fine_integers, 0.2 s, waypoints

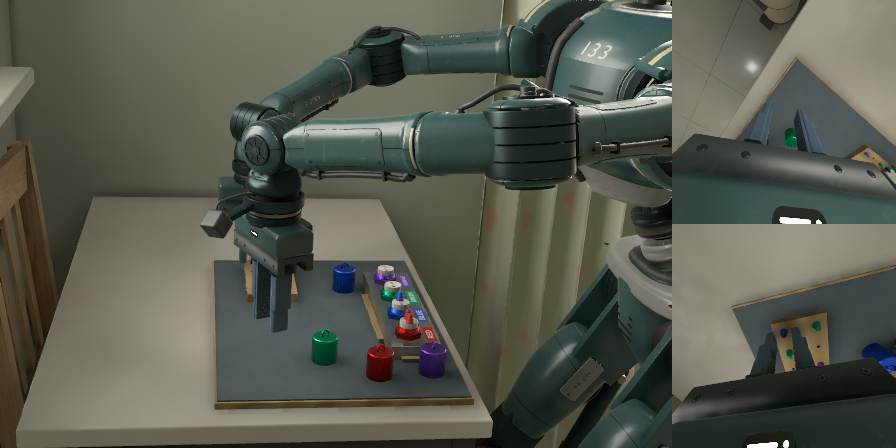R 541 -180 41, -1 0 -100, -100 1 1, 22. L 541 210 116, 0 0 -100, 41 -91 0, 31. Base. Camera 625 1305 622, -13 -93 -33, -99 12 5
54073,-17958,4135,22094,-22226,-13,2216,54124,20962,11621,-30711,-6620,-10,3114,0,0,0

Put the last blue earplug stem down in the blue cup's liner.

54072,-17958,3535,22101,-22225,-6,2216,54124,20965,11618,-30711,-6620,-9,3114,3,0,0
